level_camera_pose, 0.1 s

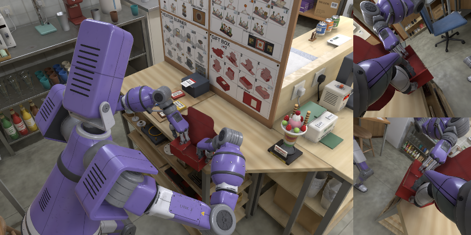R 66 913 761, 0 100 0, -69 0 73, 0, tips 12 42 123, 21 57 124, 4 58 125, -10 43 56. L -42 902 877, 2 100 -1, -69 2 73, 18, tips 16 -32 123, 23 -64 124, 6 -65 124, -10 -42 57. Base. Camera 1800, -4 66 75, 100 6 0
R517728440500600500431500573000t500500500i500500500m500500500r500500500 L490726469502600499431502573018t500500500i500500500m500500500r500500500 B500500500

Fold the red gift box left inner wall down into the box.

R517729440500600500431500573000t508535480i498483492m501481489 L489727469500600500431500573000t500493499i500502500m500502500
